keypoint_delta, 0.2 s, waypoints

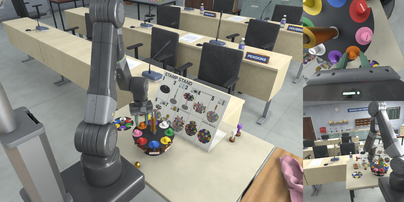R -62 741 916, 0 100 0, -97 0 -25, 38. Base. Camera 850, -1 55 83, 100 2 0

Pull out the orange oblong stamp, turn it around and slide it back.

R500501500 B500500500
